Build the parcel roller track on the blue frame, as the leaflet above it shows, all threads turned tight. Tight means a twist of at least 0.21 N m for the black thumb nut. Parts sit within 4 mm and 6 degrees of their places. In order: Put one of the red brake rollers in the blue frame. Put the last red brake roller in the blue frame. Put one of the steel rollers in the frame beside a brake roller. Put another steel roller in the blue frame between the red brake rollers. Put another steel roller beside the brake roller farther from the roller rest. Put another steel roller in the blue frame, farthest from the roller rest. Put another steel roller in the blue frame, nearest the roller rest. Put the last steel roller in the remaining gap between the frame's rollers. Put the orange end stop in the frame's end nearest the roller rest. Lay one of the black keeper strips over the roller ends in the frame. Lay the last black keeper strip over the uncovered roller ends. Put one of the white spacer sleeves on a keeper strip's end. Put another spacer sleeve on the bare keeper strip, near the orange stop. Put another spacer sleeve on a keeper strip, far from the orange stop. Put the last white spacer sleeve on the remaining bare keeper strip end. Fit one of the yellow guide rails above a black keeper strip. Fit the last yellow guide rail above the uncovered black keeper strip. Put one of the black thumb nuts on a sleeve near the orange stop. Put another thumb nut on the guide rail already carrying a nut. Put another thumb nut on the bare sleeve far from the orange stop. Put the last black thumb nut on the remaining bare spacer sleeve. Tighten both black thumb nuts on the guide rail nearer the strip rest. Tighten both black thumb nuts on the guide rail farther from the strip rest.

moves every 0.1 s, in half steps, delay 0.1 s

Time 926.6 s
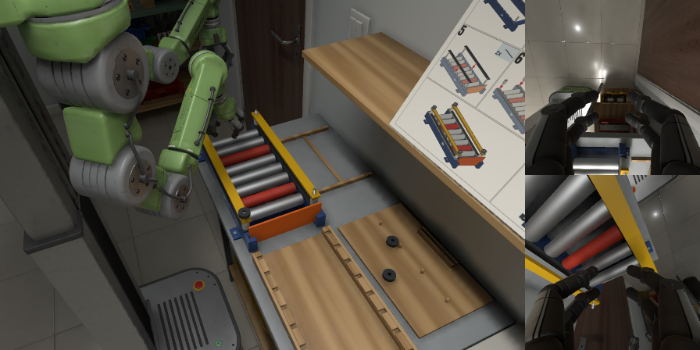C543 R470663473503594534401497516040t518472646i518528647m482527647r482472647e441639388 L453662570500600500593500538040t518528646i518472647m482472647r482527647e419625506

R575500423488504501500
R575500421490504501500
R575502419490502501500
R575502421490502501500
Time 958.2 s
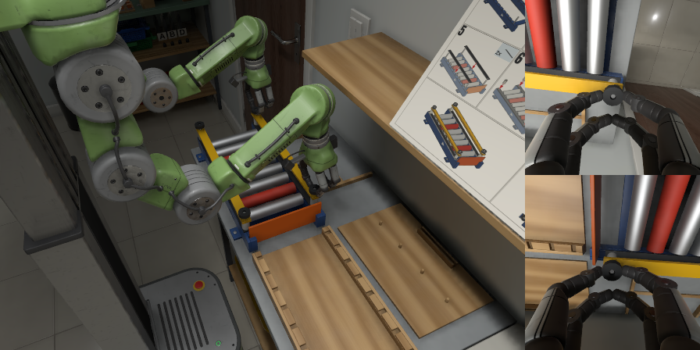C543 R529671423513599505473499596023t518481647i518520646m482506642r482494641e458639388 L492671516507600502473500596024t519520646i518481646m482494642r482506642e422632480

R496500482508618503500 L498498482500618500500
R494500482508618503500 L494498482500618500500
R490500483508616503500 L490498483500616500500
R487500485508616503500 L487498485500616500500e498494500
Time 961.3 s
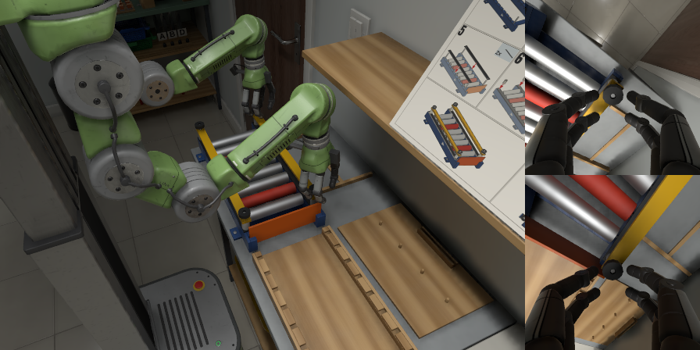C543 R529670420513599500533496594039t518473647i518528647m482527647r482473647e457636387 L491670513506600498533500594039t519527646i518473647m482473647r482527647e421625480

R499496516494384497500 L499498516500384500500
R495498514494384497500 L497498514500384500500
R493500515494386497500 L491498513502384500500
R489500513494384497500 L489498513502384500500
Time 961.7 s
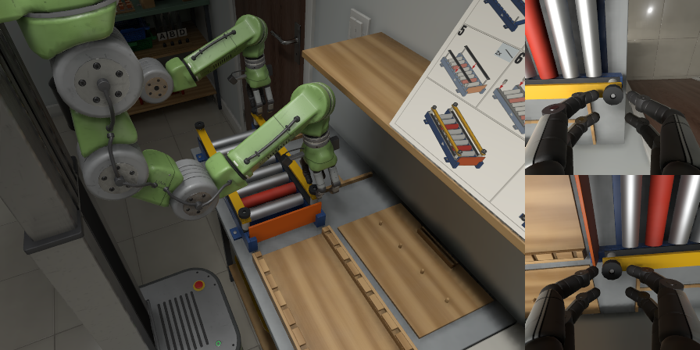C543 R529670424512599506448501585039t518473647i518528647m482527647r482473647e456634387 L491670517506600504448500585039t519527646i518473647m482473647r482527647e420622479

R485498509494384497500 L487498511500384500500
R485498507494384497500 L483498508500382500500
R484500503493384495500 L482498504500382500500
R482500500492384497500 L482500500500384500500
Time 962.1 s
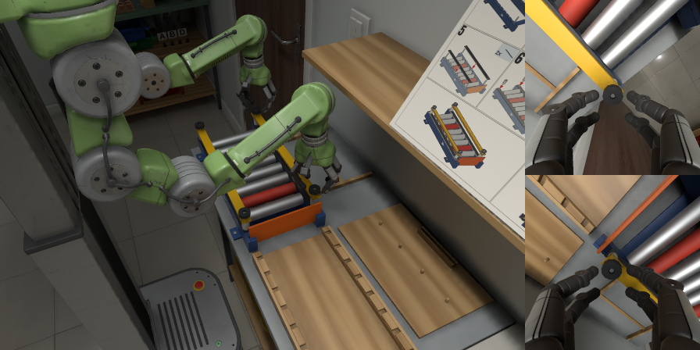C543 R525670426507599510401506514039t518473647i518528647m482527647r482473647e455631386 L488670519501600507401500513039t519527646i518473647m482473647r482527647e420618479

R482500496492384497500e502490502 L482500498500384500500e500486500
R481500494494382497500 L481498494500384500500
R483500492494382497500 L483498490500384500500
R487500487494384497500e498490500 L487498487502382500500e500488500
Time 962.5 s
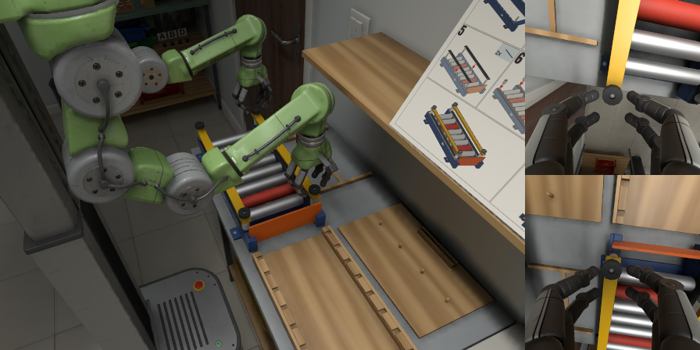C543 R522670425501600508427506432039t518473647i518528647m482527647r482473647e455628386 L484670518495600505427500432039t519527646i518473647m482473647r482527647e419614479

R490502483492384497500e502502500 L489500485500382500500e502498500
R492502483492384497500e502506502 L494500482500384500500e502498502
R497500484494384497500e502502500 L498500482500384500500e502498502
R501502484494384497500e498500500 L500502482500382500500e502502502
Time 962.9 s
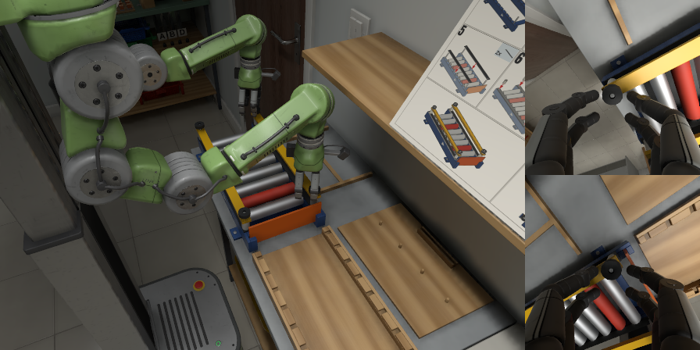C543 R520671421499600502506502400039t518473647i518528647m482527647r482473647e454629386 L483670514493600499506500400039t519527646i518473647m482473647r482527647e419613479

R504502484492382497500e500502500 L502502484500382500500e502498502
R506500483492390497500e502504502 L505500486500392500500e500490500
R503498492496432498500 L503498492500434500500e500492500
L500500496500476500500
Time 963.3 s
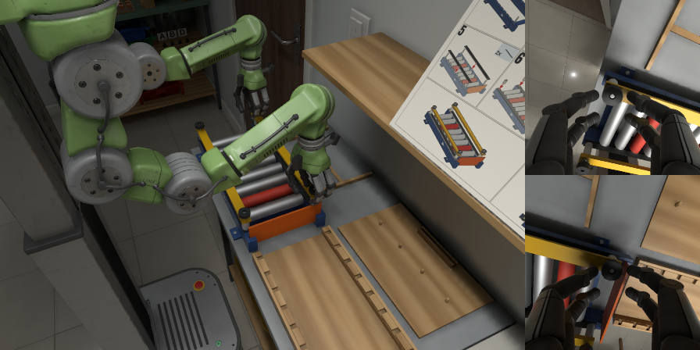C543 R522671418502600497571497430039t518473647i518528647m482527647r482473647e454629386 L484671511495600495571500430039t519527646i518473647m482473647r482527647e419612479

R498500498
R498500498500500500500
hold
Rt500503500i500497500m500497500r500503500 Lt500498500i500504500m500503500r500497500
Rt500508500i500491500m500492500r500509500 L500496500t500492500i500509500m500508500r500492500
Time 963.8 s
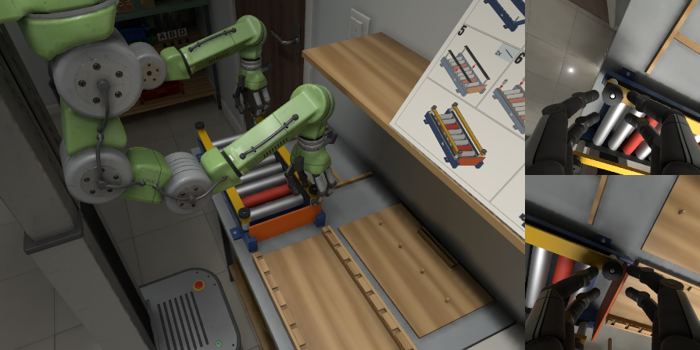C543 R522671418502600497572497431038t518474647i518528647m482527647r482473647e454629386 L484671511495600495573500431037t519527646i518474647m482473647r482527647e419612479

R500498498t500503500i500497500m500498500r500502500 Lt500494500i500505500m500505500r500495500
Rt500505499i500492498m500492498r500508498e502492500 Lt500496499i500507498m500507498r500493498
R498498500500508500500t500510497i500485495m500485495r500515495 L498500500500508500500t500492497i500514495m500513496r500487496
R494500505504550502500t500515495i500479492m500479493r500521492 L494500505500548500500t500487495i500521492m500519493r500481493
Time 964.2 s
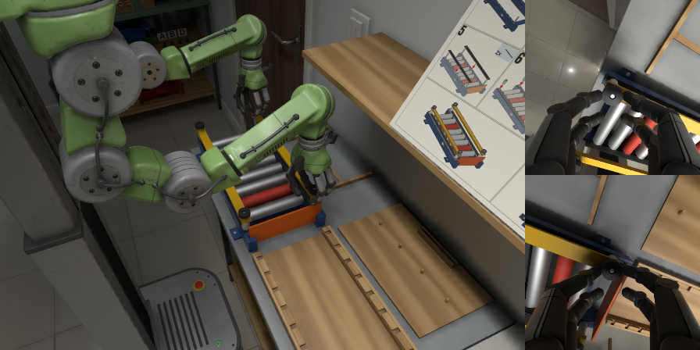C543 R522671418501600497571497429025t518479646i518521646m482517645r482484645e454628386 L484671511495600495571500429024t519520646i518480646m482483645r482517645e419612479

R491500511506592501500t500512496i500483494m500488496r500513495e504508500 L491498511500592500500e502522502
R493498515506612501500t500513496i500481494m500493498r500507498e500496500 L493498515500614498500t500487496i500520492m500510496r500490496
R496498516508616503500t500514495i500480493m500494498r500506498e502500502 L495498514500618498500r500495499e502514502
R499498516508618503500 L499498514500618500500
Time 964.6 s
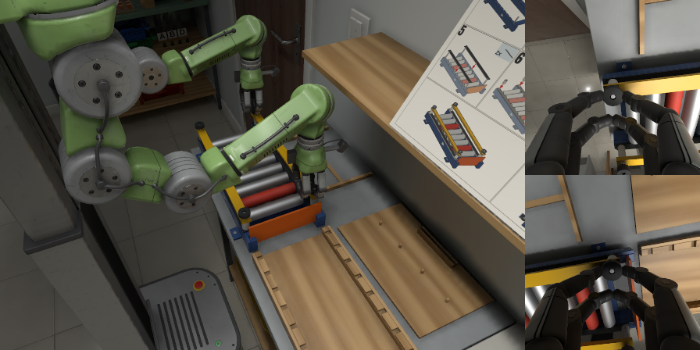C543 R520671422499600502501502400024t518480646i518520646m482507642r482494642e454629386 L483671515493600499501499400022t519519646i518481646m482494641r482506641e419616479

R503498516508618503500 L503498514500616500500m500505498r500495498
R507498513508616503500 L507498513500618500500
R511498511508616503500 L509498511502618500500
R513498509508618503500 L513498509502616500500
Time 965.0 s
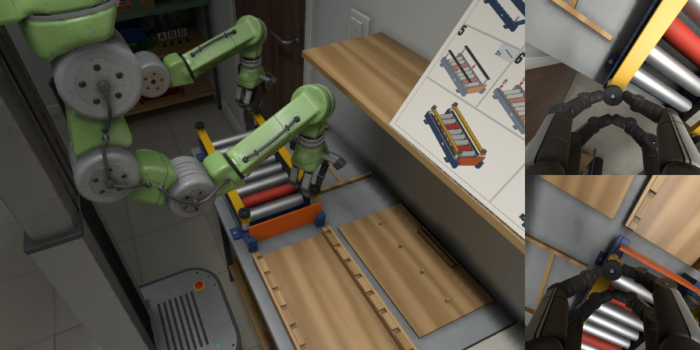C543 R522671425501600508423506436023t518480646i518520646m482506642r482494642e456633387 L485671518495600505423500436022t519519646i518481646m482494642r482506642e420620479

R514498505508618501500 L514498505500616500500
R516498501506616501500 L516498501500618500500
R516498497506616503500 L516498499500618500500
R515498493508616503500 L516498495500616500500
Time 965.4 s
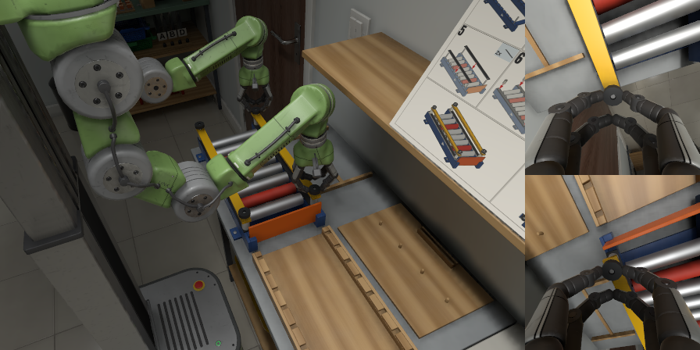C543 R526671426507599509402505519023t518480647i518519646m482506642r482494642e457637387 L488671519501600507402499519022t519519646i518481646m482494642r482506642e421624479

R513498489508616501500 L513498491500616498500
R511498487506618501500 L511498487500618498500
R508498483506618503500 L509498485500618500500
R504500482508616503500 L506498483500616500500
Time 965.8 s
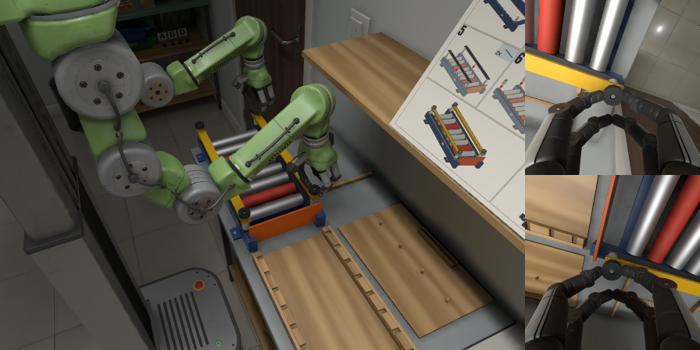C543 R529671424513599506453501588023t518480646i518520646m482506642r482494642e458639388 L491671517506600504453500588022t519519646i518481646m482494642r482506642e421627480

R502500482508616503500 L502498482500616500500
R496500480506616503500 L498498482500616500500
R494500480506618503500 L494498482500618500500
R490500483508618503500 L490498483500618500500
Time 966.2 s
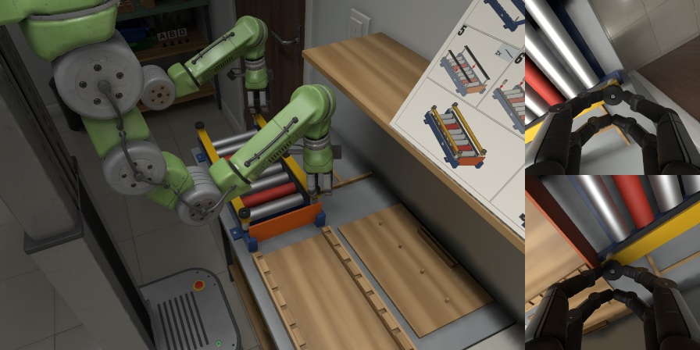C543 R529671420513599500539495592023t518481646i518520646m482506642r482494642e458640388 L492671513507600498538500592022t519519646i518481646m482494642r482506642e421629480

R487500485508616503500 L489498485500618500500
R485500489508616503500e502500502 L487498489500618500500e509514505
R483500492506616503500e500490498 L485498491500616500500e504504504
R482500496506616503500 L484498496500616500500e502494502
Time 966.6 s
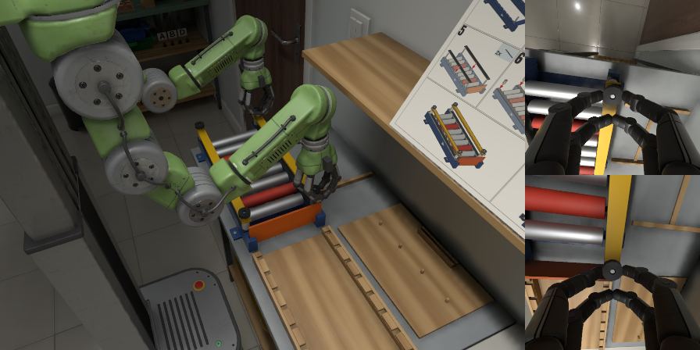C543 R526671417508600496596493528023t518481646i518520647m482506642r482494642e458640388 L489671510502600494596499529022t519519646i518481646m482494642r482506642e422631480

R482500498506608501500 L484500498500608500500
R488500499504568502500 L488498499500568500500
R496498498502524500500
hold
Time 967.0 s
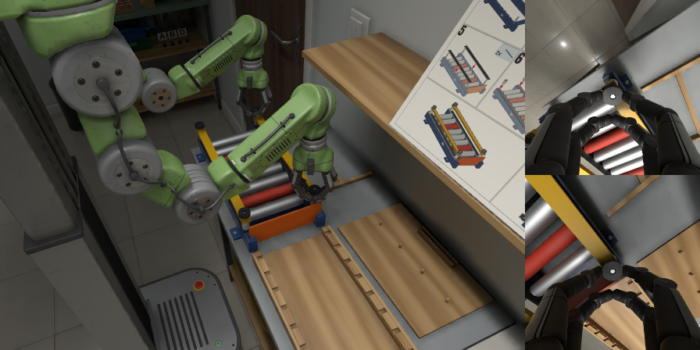C543 R524671417505600495597494476023t518481646i518520647m482506642r482494642e457638388 L486671510499600493597500477022t519519646i518481646m482494642r482506642e422631480

Rt501512496i499481493m500496499r500504499 L500498498500500500500
Rt501513495i499479492m500495498r500505498
Rt500513495i499479492
Ri499479492m500494497
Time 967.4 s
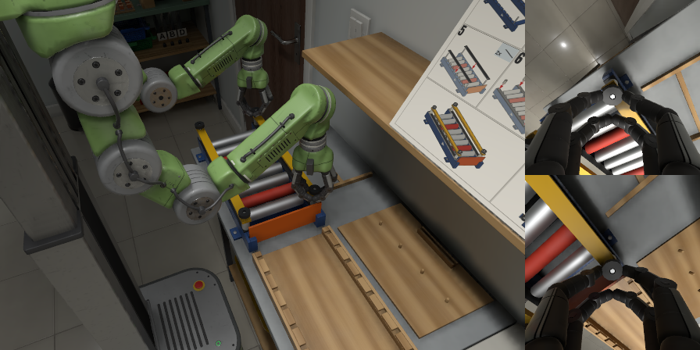C543 R524671417505600495597494476023t518481646i518520647m482506642r482494642e457639387 L486671510499600493597500477022t519519646i518481646m482494642r482506642e422631480

Rt500509497i499485495m500500499r500500499
Rt500505498i499491497m500505502r500495502
R500498498i499491497
Rt500506498i499491497
Ri499491497
hold
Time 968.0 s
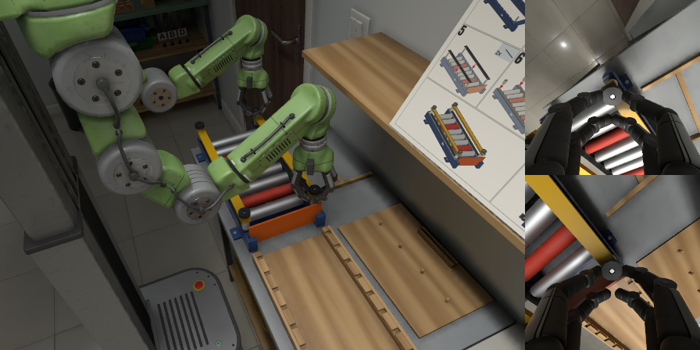C543 R524671417505600495597494476027t518478647i518521647m482511644r482489644e457638387 L487671510499600493597499477025t519520646i518479647m482493642r482507642e422631480

Rt500503499i500495499 Lt500493498i500510497m500503499r500497499
Rt499500500i500499500 Lt500499500i500501500m500501500r500499500
Rt500499500i500501500m500501500r500499500 Lt500501500i500499500m500499500r500501500
Rt500499500i500502500m500502500r500498500 Lt500502500i500499500m500498500r500502500
Rt500498500i500502500m500503500r500497500 Lt500502500i500499500m500498500r500502500
Rt500497500i500503500m500503500r500497500 Lt500503500i500498500m500497500r500503500
Rt500494500i500505500m500511502r500489502 Lt500507500i500493499m500487502r500513502
Rt500496500m500512502r500488502 Lt500505500m500485503r500515503
Rm500510502r500489502 Li500497500m500487503r500514503
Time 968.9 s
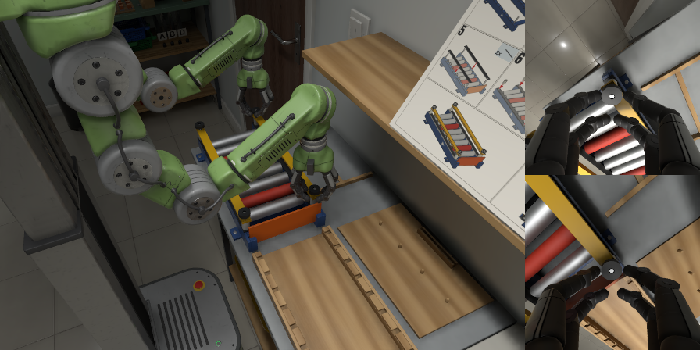C543 R524671417505600495597494476036t518473647i518525647m482519645r482482645e457639387 L487671510499600493597500477036t519526646i518474646m482485643r482515643e422631480

Rm500506501 Lm500492502r500509502
R502498500498474500500 L502498500500474500500m500495501
R510496499496426498500m500502500r500498500 L508498499500426500500m500497501r500503501
R514496501494394497500 L512498501500394500500
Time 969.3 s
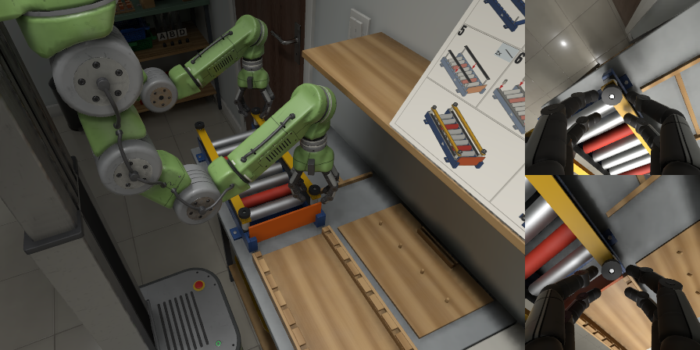C543 R525671417506600495599494492039t518472647i518527647m482526646r482474646e458638388 L487671510500600493600500492039t519527646i518472647m482474646r482526646e422630480

R514496503494386497500 L514496503500384500500
R513496507494384497500 L513496505500384500500
R511494509492384497500 L511496509500384500500
R507496511492384497500 L507498513500384500500
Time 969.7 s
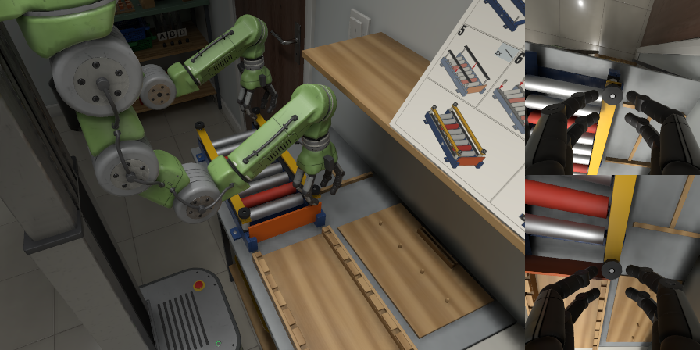C543 R528670418511599498570493571039t518472647i518527647m482527646r482473646e457637387 L491671511505600495570500571039t519527646i518472647m482473646r482527646e421627480

R505498514494384497500 L505498516500384500500
R501498516494384497500e500500500 L501498516500384500500e500494500
R498498516494384497500e502504500 L497498514500384500500e500494500
R493498515494384497500e502504502 L493498515500384500500e500490500
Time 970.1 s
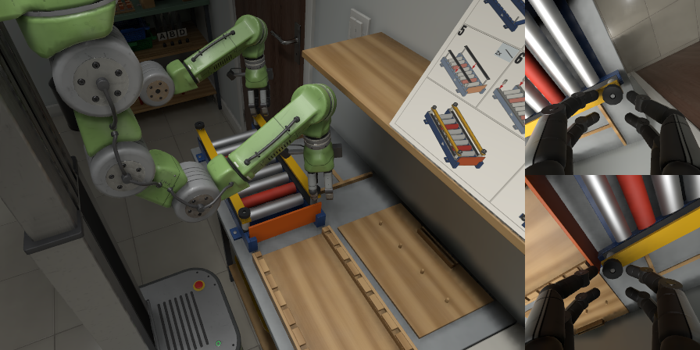C543 R529670422513599504489498599039t518472647i518527647m482527646r482473646e457637387 L492670515507600501489500599039t519527646i518472647m482473646r482527646e421625480

R491498513492384497500 L491498513500384500500
R487498513492384497500 L487500511500384500500
R485498509494384497500 L485498509502382500500
R482500506494384497500 L482498506500382500500
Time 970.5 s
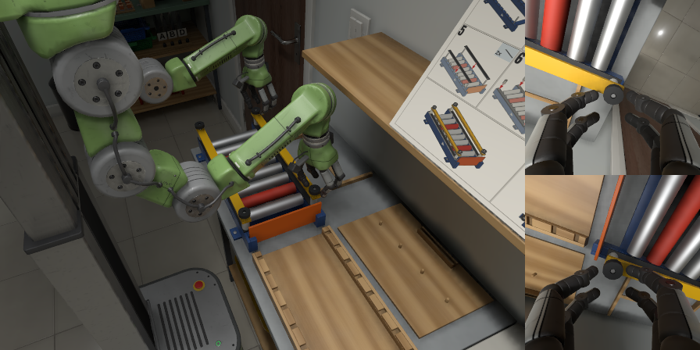C543 R528670425510599508416504555039t518472647i518527647m482527646r482473646e457636387 L490670518504600506416500555039t519527646i518472647m482473646r482527646e420622479

R482500502494384497500 L482498502500384500500
R482500500494382497500 L482498500500384500500
R482500496494384497500 L484498496500384500500
R483500492492384497500e498492498 L483500492500382500500e500482500
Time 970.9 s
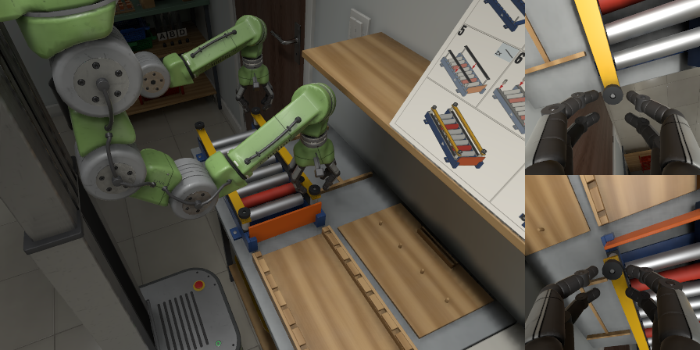C543 R524670426504599510405507470039t518472647i518527647m482527646r482473646e456632387 L486670519498600507405500470039t519527646i518472647m482473646r482527646e420617479

R487500487492382497500e502500502 L485500487500382500500e500482500
R489500485494382497500 L489500485500384500500
R490502483494384497500e498494498 L493500485500384500500e502488500
R494502482494384497500e500502500 L494500482500384500500e502500502
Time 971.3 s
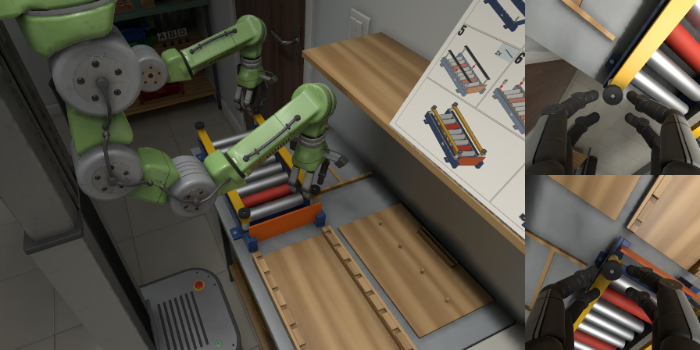C543 R521671423500600505463505407039t518472647i518527647m482527646r482473646e455631386 L484671516493600503463500407039t519527646i518472647m482473646r482527646e419613479

R498500482492382497500e504504502 L496500482500382500500e500498500
R502500484492382497500e502504502 L500500482500382500500e500498500
R507502485494384497500e502504502 L506500483500382500500e502496502
R505500487496410496500 L507500489500410500500
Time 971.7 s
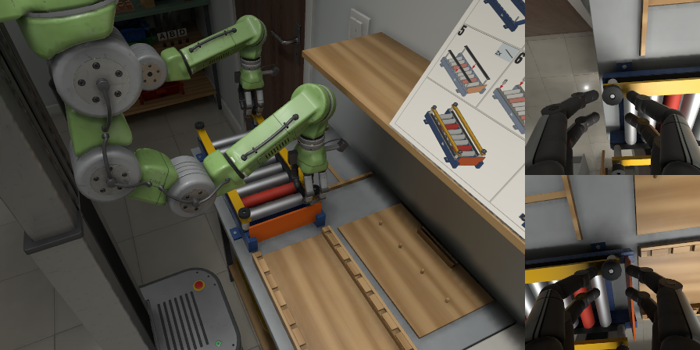C543 R521671419500600499548499412039t518472647i518527647m482527646r482473646e456632387 L484671512494600496549500413039t519527646i518472647m482473646r482527646e419613479

R501498494496456498500 L501500494500456500500
hold
R498500498500500500500
hold
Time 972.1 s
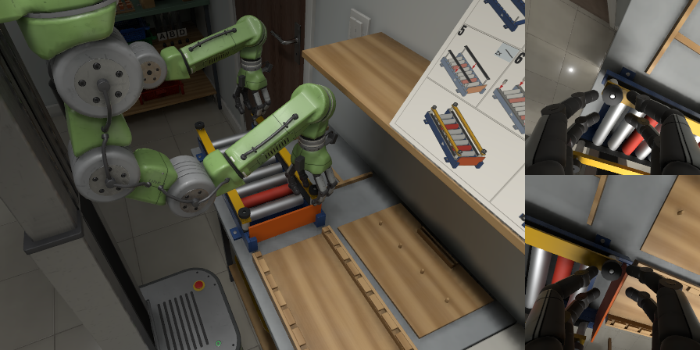C543 R522671418502600497572497431039t518472647i518527647m482527646r482473646e455632386 L484671511495600495573500432039t519527646i518472647m482473646r482527646e419612479

hold
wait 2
Rt500506500i500493499m500495500r500505500 Lt500495500i500505500m500505500r500495500
R498498500t500511500i500489499m500489500r500510500 Lt500489500i500511500m500511500r500489500
Rt500510500i500494499r500511500e500492500 L500498500t500498499i500504499m500504499r500496499
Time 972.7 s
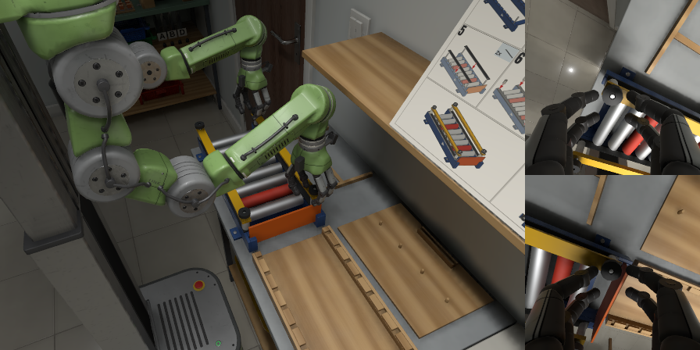C543 R522671418502600497572497431032t518476647i518524647m482525646r482475646e455632386 L484671511495600495573500431033t519524646i518475647m482475646r482525646e419612479

Rt500502500i500495500m500495500r500504500 Lt500493498i500511497m500511497r500489497
Rt500502499i500499500 Lt500489496i500517494m500515494r500485494
Rt500507497i500490497m500493497r500506497 Lt500487496i500519493m500517494r500483494
Rt500513496i500483494m500486495r500514495 L498498498t500487496i500520493m500512496r500488496
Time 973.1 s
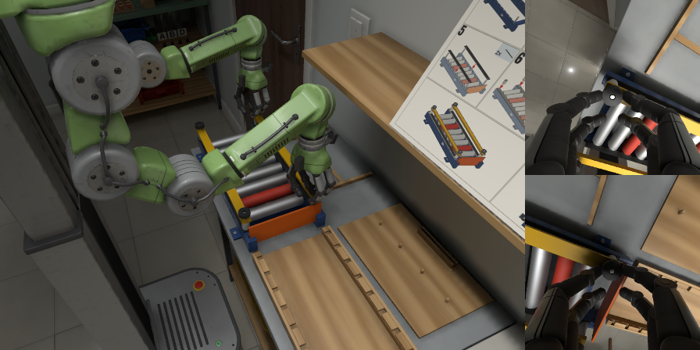C543 R522671418502600497572497431025t518479647i518520647m482517646r482482646e455631386 L484671511495600495573500431024t519520646i518480646m482490642r482510642e419611479

Rt500516494i500479492m500482493r500518493 Lt500486496
Rm500488495r500512495
Rt500516494
R496500502502526500500 L496500502500526500500
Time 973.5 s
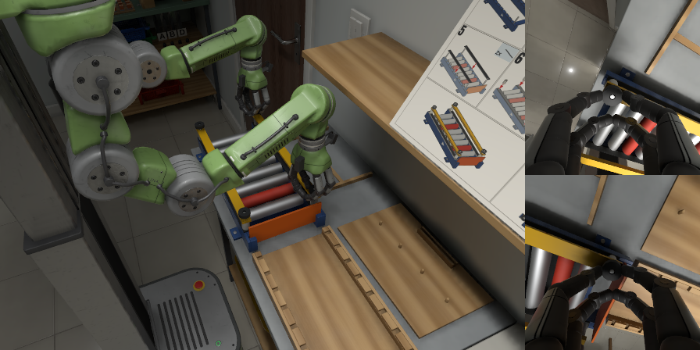C543 R522671418502600497572497431022t518481647i518519646m482506642r482493642e455631386 L485671511495600495573500431023t519519646i518480646m482494642r482506642e419611479

R493500509504572502500 L491500509500574500500
R493498513506606503500e506508503 L491500513500606500500e502524502
R495498514508616503500e504502502 L493500515500614500500e504530502
R498498516508616503500e498490498 L498500516500616500500
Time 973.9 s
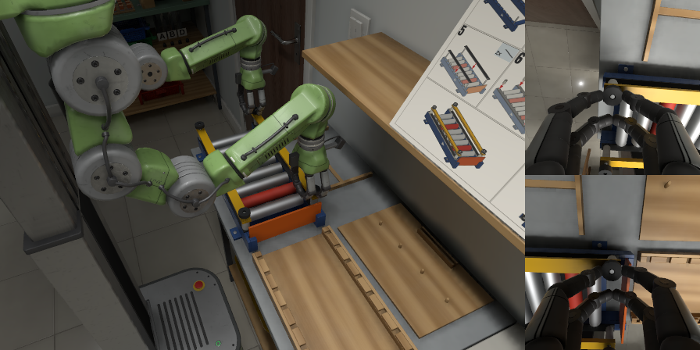C543 R521671421499600501522501403022t518481647i518519646m482506642r482494642e456632387 L483671513493600498523500403023t519519647i518480646m482494642r482506642e419616479

R501498516508616503500 L501500516500618500500
R505498514508616501500 L505500516500616500500
R509498513508618501500 L509500513500616500500
R511498511508618503500 L511500511502618500500
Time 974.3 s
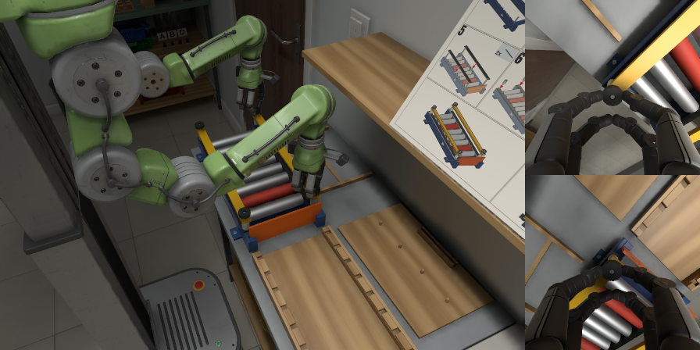C543 R521671424501600507439506421022t518480647i518518646m482506642r482494642e456634387 L484671517494600504439499421023t519519647i518481646m482494642r482506642e420620479

R515498507508618503500e504508502 L515500509502618500500e504530502
R516498504508618503500e500498500 L514500505500616500500e506530503
R516498501508618503500 L516500501500616500500
R516498497508616501500t500515495i500481493m500495498r500505498 L516500497500618500500
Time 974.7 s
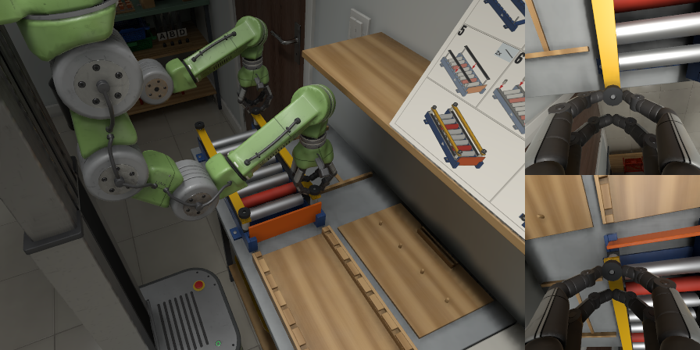C543 R524671426505599510401506486022t518481647i518519646m482506642r482494642e457635387 L487671519499600507401499486023t519519647i518481646m482494642r482506642e421625480

R515498493506616501500 L515500493500618500500
R513498489506618503500 L513500491500618498500
R511498485508618503500t501514494i500482493m500496498r500504498 L511500487500616498500
R508500483508618501500t501513495i500483494m500497499r500503499 L509500485500616500500
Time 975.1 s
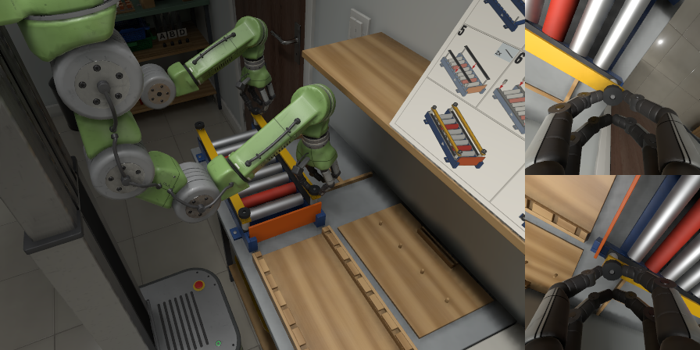C543 R528671425511599507435502576022t518481647i518519646m482506642r482493642e457638387 L491671517505600505435500576023t519519647i518481646m482494642r482506642e421629480

R504500482506616501500t500512495i500484494m500498499r500502499 L506500481500618500500
R498500482506616503500 L502500482500618500500
R496500482508618503500t500511496e502500502 L498500482500618500500e504516504
R492500483508618503500t501512496i499482494m500497499r500503499 L494500482500618498500
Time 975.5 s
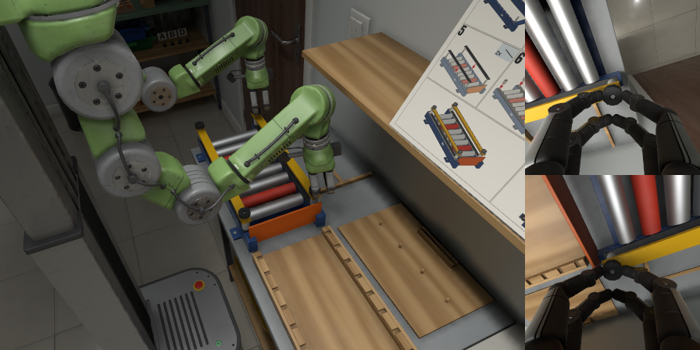C543 R529671421514599501518496598022t518481647i518520646m482506642r482493642e458639388 L492671514507600499517500599023t519519647i518481646m482494642r482506642e422632480

R491500485508616503500t501513495i499481493m500495498r500505498 L491500485498616498500
R487500487508616503500i499480492 L487500487498616500500
R485500491508616503500i499481493m500496498 L485500489500618500500e500486500
R484500496506616503500t500512496r500504499 L483500492500618500500e496478496
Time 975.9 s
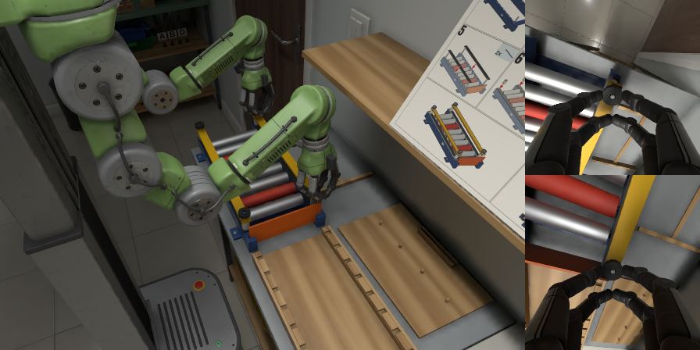C543 R527671418510599497587493548022t519482647i518520647m482506642r482493642e458640388 L490671511504600494587500549023t519519647i518480646m482494642r482506642e422632480

R482500498506616503500 L482500496500618500500e498490498
R486500499506590501500 L486500499500590500500
R494500499504544500500 L492500499500544500500
Ri500483493m500497498r500503498
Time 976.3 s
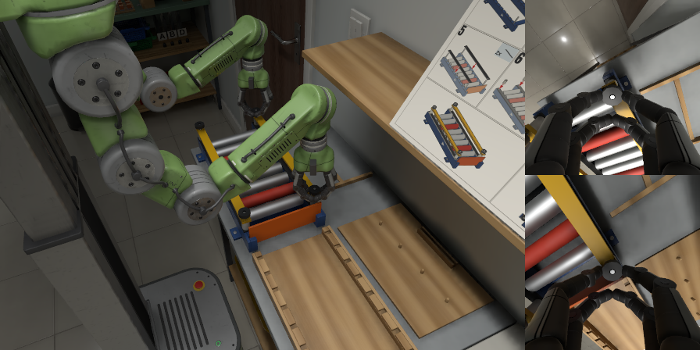C543 R524672417505600496597494478022t518481647i518519647m482506642r482493643e458639388 L487671510499600493598500478023t519519647i518480646m482494642r482506642e422631480

Rt500512496i500484494m500498499r500502499
hold
Rt500506498i500492497m500499499r500501499 Lt499493497i501510497m500503499r500497499
Rt501500500i500499500m500499500r500501500 Lt500501500i500501500m500501500r500499500
R498498498t500499500i500501500m500501500r500499500 Li500499500m500499500r500501500
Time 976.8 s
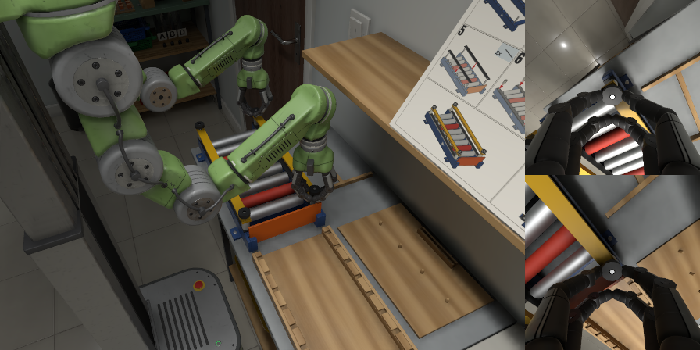C543 R524672417505600496597494476023t518480647i518520647m482507642r482493642e458639388 L486671510499600493597500477024t519519647i518480646m482494642r482507642e422631480

Rt500499500i500502500m500502500r500498500 Lt500501500i500498500m500498500r500502500
Rt500498500i500502500m500502500r500498500 Lt500502500i500498500m500498500r500502500
Rt500497500i500502500m500503500r500497500 Lt500502500i500498500m500497500r500503500
Rt500492499i500507499m500514502r500487502 Lt500507500i500493500m500487502r500513502
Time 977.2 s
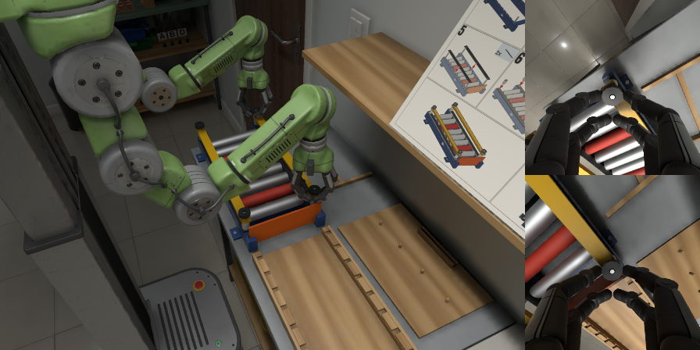C543 R524672417505600496597494477029t519477647i518522647m482509643r482491643e457639387 L486671510498600493597500477029t519522647i518477647m482491642r482509642e422631480

Rt500495499i500506499m500516503r500485503 Lt500505500i500495500m500485503r500515503
Ri500504500m500514503r500487503 Li500497500m500486503r500513503
Rm500508502r500492502 Lt499501500r500508503
R504498500498474500500m500504501r500495501 L502498500500474500500m500495502r500505502
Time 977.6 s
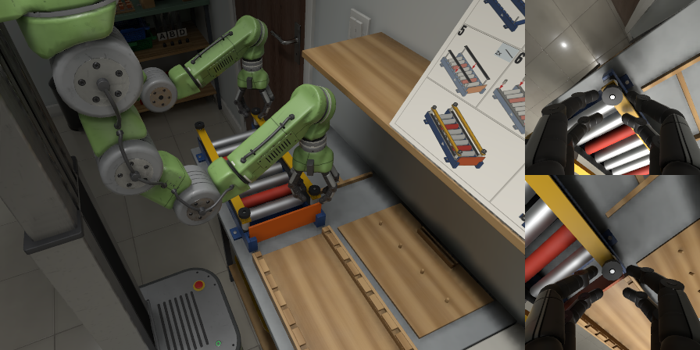C543 R524672417505600496597494477040t519472646i518528647m482525646r482476646e457639387 L486671510498600493597500477039t519527647i518473647m482476645r482524646e422631480

R510498499494428499500 L510496499500426500500m500497501r500503501
R514496501494396497500 L514496501500394500500
R514496503494384497500m500501500 L514498503500384500500
R513496505494384497500 L513498505500384500500
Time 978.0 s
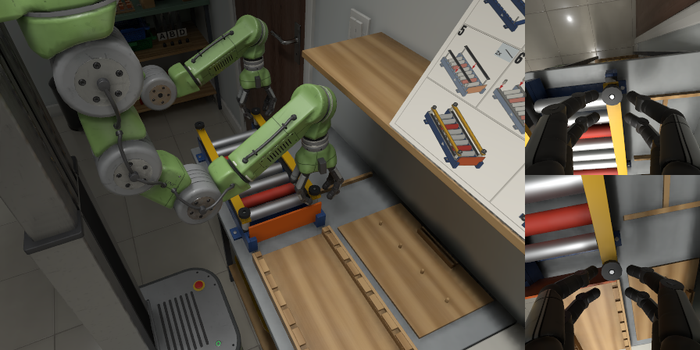C543 R527671418509599496589493544040t519472646i518528647m482527646r482473646e458638388 L490671511503600493589500545039t518528647i518473647m482473646r482527647e421628480

R509496509492384497500 L511496509500384500500
R509494513492384497500 L507496511500384500500
R505496516494384497500 L505498516502384500500
R501498516494384497500 L501500516502384500500
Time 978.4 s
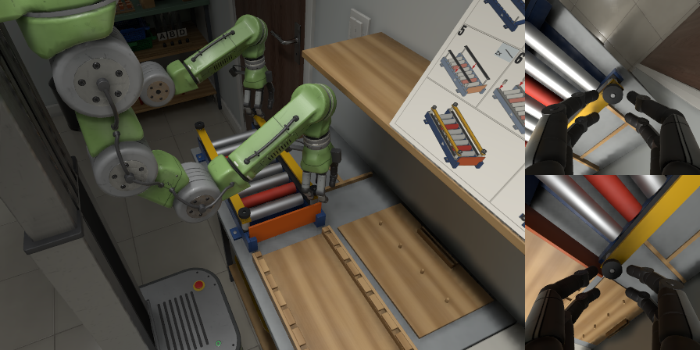C543 R529670421513599501522496597040t519472646i518528647m482527646r482473646e457637387 L492671514507600499522500598039t518528647i518473647m482473646r482527647e421625480

R497498514494384497500 L497498514500384500500
R493498515494384497500 L493498515500384500500e500494500
R489500513494384497500 L491498515500382500500
R487498513494382497500 L487498511500382500500
